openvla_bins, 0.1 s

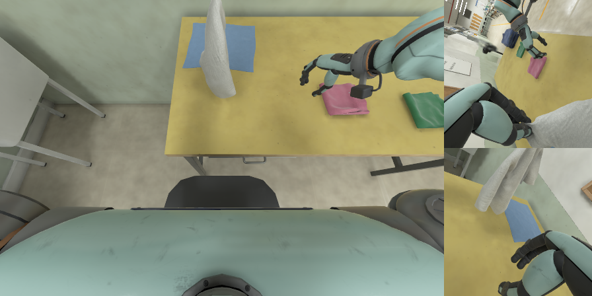R 242 -168 408, -1 31 95, -52 -82 26, 31, tips 13 17 104, 18 61 105, 4 61 105. L -3 -333 304, 2 -1 100, -100 -1 2, 0, tips 12 -31 105, 18 -39 105, 3 -37 104. Base. Head 0 63. Camera 1324, 0 -32 -95

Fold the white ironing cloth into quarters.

129 127 130 127 129 130 96 128 128 128 128 128 128 128 128 128 129 123 121 133 128 128 0 128 128 128 128 128 128 128 128 128 128 128 128 128 128
